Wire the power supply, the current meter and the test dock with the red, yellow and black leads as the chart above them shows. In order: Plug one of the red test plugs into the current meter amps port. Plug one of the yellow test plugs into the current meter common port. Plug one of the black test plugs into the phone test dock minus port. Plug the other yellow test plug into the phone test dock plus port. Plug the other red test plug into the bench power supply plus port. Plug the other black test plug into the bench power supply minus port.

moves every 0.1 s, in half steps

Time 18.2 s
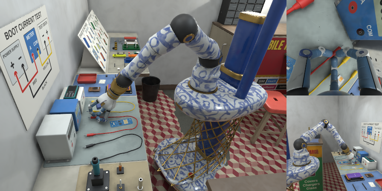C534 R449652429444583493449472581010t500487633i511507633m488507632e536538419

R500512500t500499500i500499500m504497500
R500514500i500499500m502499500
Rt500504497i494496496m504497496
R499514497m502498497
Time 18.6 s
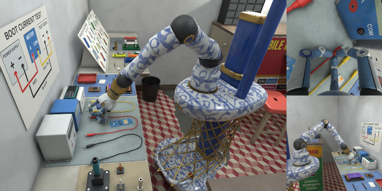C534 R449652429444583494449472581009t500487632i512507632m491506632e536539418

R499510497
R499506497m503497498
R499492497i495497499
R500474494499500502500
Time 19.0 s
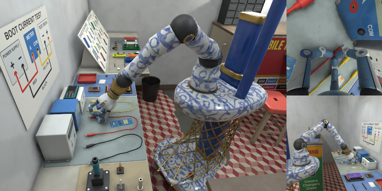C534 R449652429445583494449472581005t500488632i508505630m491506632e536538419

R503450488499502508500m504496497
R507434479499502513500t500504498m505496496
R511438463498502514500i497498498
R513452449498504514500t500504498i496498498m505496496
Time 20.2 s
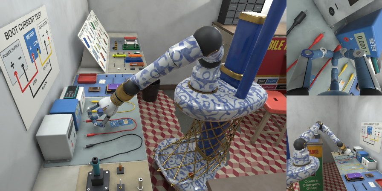C534 R449642412430571494457465583001t500490632i505503630m492506632e553543403

hold
hold
R499500502
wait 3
R498498499
R496498500499502502500
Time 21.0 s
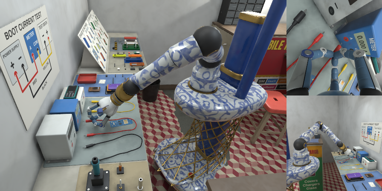C534 R449642412430571494457465583001t500490632i505503630m492506633e553543403

R491500501499504502500
R487500499501504503500
R483500499501504503500
R482500497499504502500
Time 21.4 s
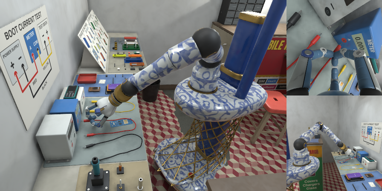C534 R446642412429570496460464584001t500490632i505503630m492506633e552545403

R484500497499504502500
R486498496
R487498499
R487498499
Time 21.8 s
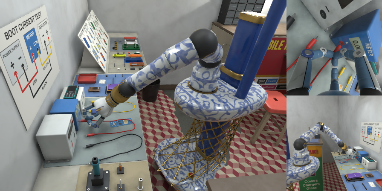C534 R443642412428570497462464585001t500490632i505503630m492506633e550545403

R489498500
R492498499t500508495i493496495m510492492
Rt500509494i492495494m512492490
Rt500510494i490495493m513491489
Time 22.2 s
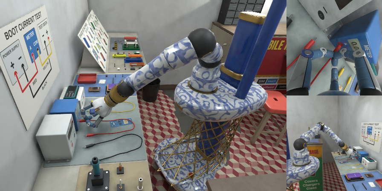C534 R442642412428570497462464585001t500490632i505503630m492506633e549545404

hold
Rt500510493
hold
R496500500
R494500500
R492500499
R486500498
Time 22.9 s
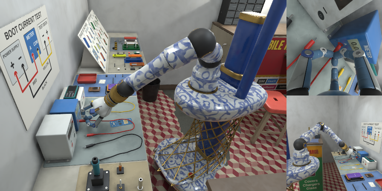C534 R442642412428570497462464585001t500490632i505503630m492506633e549545404

R481500499
R478500500
R476500501
R480502500
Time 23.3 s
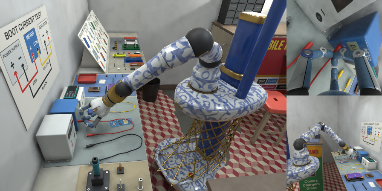C534 R440642411429570497461464585001t500489632i504502629m492505633e547545405

hold
hold
R487502501
R493500501
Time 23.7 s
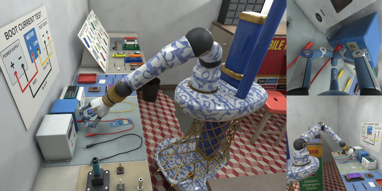C534 R440642411429570497461464585001t500489632i504502629m491505633e547545405

R499502502
R503502503
R507502505
hold
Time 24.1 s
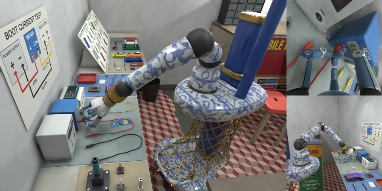C534 R440642411428570497462464585001t500490632i505502630m492506633e548545404

hold
hold
Rt500509494i492496494m511492490
R502500501t500501497i500501498m503497495
Rt500492500i510506501m493503498
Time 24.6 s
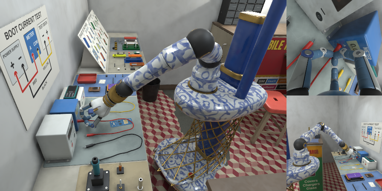C534 R441642411428570497462464585001t500489632i506503630m492506632e548546404

Rt500489502i513508503m490505500
R502500501t500489501i511507503m490505501
Rt500495500m494503501
Rt500499499
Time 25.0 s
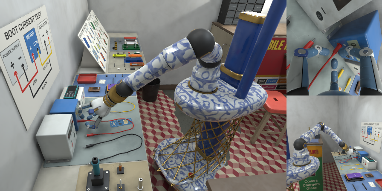C534 R441642412428570497462464585026t500478633i518510632m482511632e549546404

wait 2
R498498499
hold
R502496501
R507490503
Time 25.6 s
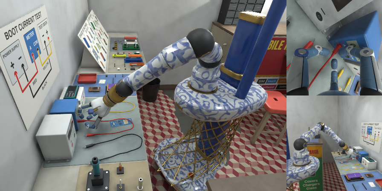C534 R441642411428570497462464585026t500479632i518510633m482511632e548545404

R514482504
R518474514499500497500
R521466528500498494500
R520466550501496492500e490434554
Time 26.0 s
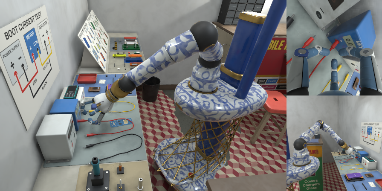C534 R444636414430571497461465585026t500479632i518510633m482511632e550538408

R516472570501496487500e477432571
R513488582502496486500e466444577
R512510585503494484500
R510530580502494486500
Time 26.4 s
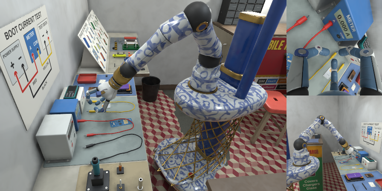C534 R448635430437577495455468583026t500479632i518510633m482511632e545528421

R508542564502494486500
R507542546501496487500
R503532529499498491500
R503522514
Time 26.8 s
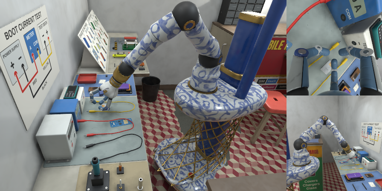C534 R450643440444582494450472582026t500479632i518511633m482511632e537530426

R502510505501500498500
hold
hold
hold
hold
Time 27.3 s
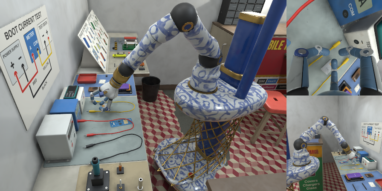C534 R450644441444583494449472582026t500479632i518511633m482511632e536530426

R494504500
R488510497500502500500
R482518497500504500500
R478522495500504500500t500504500i498499500m502499500
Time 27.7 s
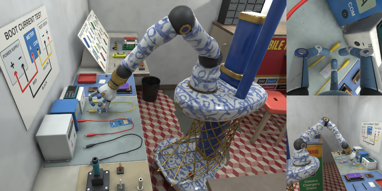C534 R447647441444583495451472582026t500479632i518510633m482511632e534533426

R480524496t500506500i496497500m504498500
R486522496500502500500m504498500
R492516499t500504500i496497500m504498500
R496512500t500504500i496498500m504497500
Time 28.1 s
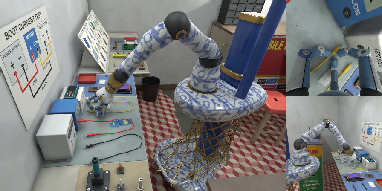C534 R444651440444583496452472583014t500485632i513507633m486508632e531537425

R500508500i496498500m504497500
R502508501t500504500i495498500m504497500
R502506501t500504500i495498500m504498500
R500508500t500499500i500499500m504498500
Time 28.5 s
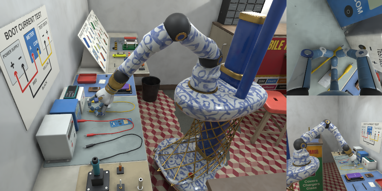C534 R445652440444583496452472583008t500489633i511507633m490506633e531538424

Rt500501498i497497497m502498498
R498510499t500503497i494496496m504497496
R499506497t500504498
R499500497m503497498
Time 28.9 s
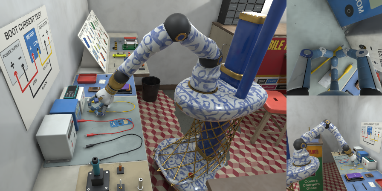C534 R445652440444583496452472583007t500489632i510506632m491506632e531539424

R499488497i495497498
R502472496498500504500i497498499m504497497
R505452489499500508500m505496496
R509438480500500511500t500505497i499499500m506495495
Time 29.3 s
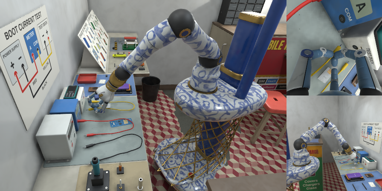C534 R445645438441581495453471583004t500489632i507504630m491506632e534535424

R512440466498500514500i498499500
R515452454497502516500t500506496i497499499m507494494
R515480448499502517500i494496496m508495494
R510506450500502515500t500507496m509494494
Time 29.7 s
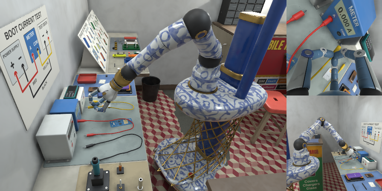C534 R448637429432574495457466584001t500490632i505503630m492506632e545533415

R501522461500500511500i494496495m509494493
R494526478500500506500t500508495m510493492
R491518490i494496495
R493510497t500507495i494497496m509493493
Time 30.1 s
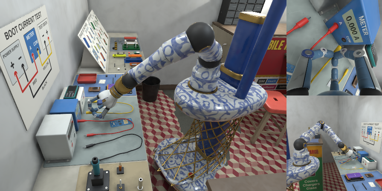C534 R446641424430571495458465584001t500491632i505503630m492506632e548541407

hold
hold
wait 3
R498500499
R494500498500502500500
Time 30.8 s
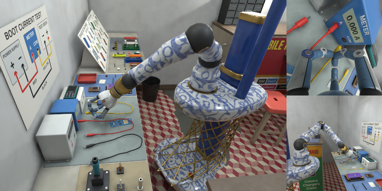C534 R446641425430571495458465584001t500491632i505503630m492506633e548542407

R492500499
R490500498500502500500
R488502497501502498500
R486502496501502498500
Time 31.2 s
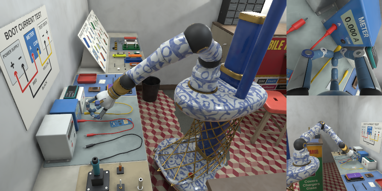C534 R444642424430571496460465584001t500491632i505503630m492506633e546542408

R484500496
R486500498
R488500497
R490498498t500508495i494496495m510492492
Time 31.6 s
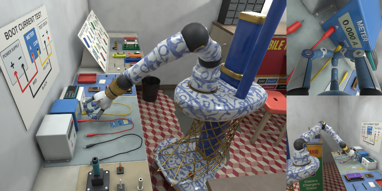C534 R441642424430571497460465584001t500491632i505503630m492506633e544542409

R492500499t500509494i493495494m512492490
R491500501t500510493i491495493m513491489
Ri491494493
hold
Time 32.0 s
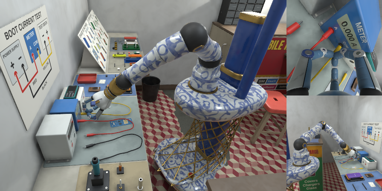C534 R440642424430571497460465584001t500491632i505503630m492506633e543542410

hold
R494500500
R492500499
R486500498
R481500499
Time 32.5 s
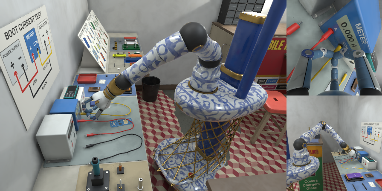C534 R440642423430572496460465584001t500490632i504503630m491506633e543542410

R477500499
R478502501
R480500500
R478502500
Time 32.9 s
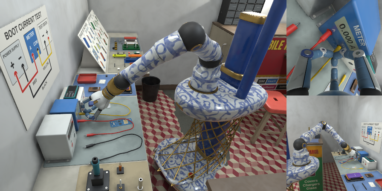C534 R439642423430572496459465584001t500489632i504502629m491505632e541542411

R481502499
R485502500
R491502501
R497502501
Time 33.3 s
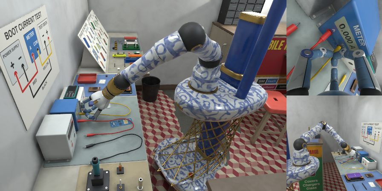C534 R439642423430571496459465584001t500489632i504502629m491505633e542542411

R502502501
R506502502500502500500
hold
hold
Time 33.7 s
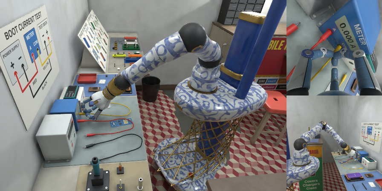C534 R439642423430571497460465585001t500490633i505503630m492506633e543543410

hold
Rt500509494i493496494m512492490
Rt500501497i501500498m503497494
R501500503t500492501i510506502m494502499
Rt500488502i513507503m490504500
Rt500488502m489505502
